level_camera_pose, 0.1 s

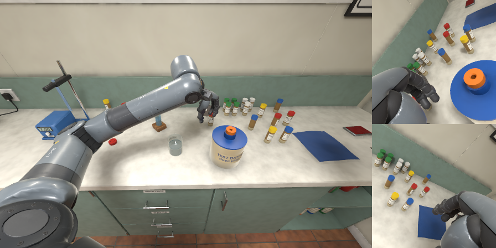R 461 167 240, 0 100 0, 36 0 93, 96, tips 17 -13 122, 29 106 123, 6 107 125, -18 107 121. L 84 329 461, 1 100 0, -73 1 -68, 50, tips 17 -13 123, 27 -80 124, 6 -80 125, -13 -40 67. Head 21 39. Camera 544, 0 62 78, 100 0 0
R615542310500600500536500593096t500500500i500500500m500500500r500500500 L521582365501600500427501432050t500500500i500500500m500500500r500500500 E500500

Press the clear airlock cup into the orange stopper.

L511584372500600500432500427051i500500501m500500501
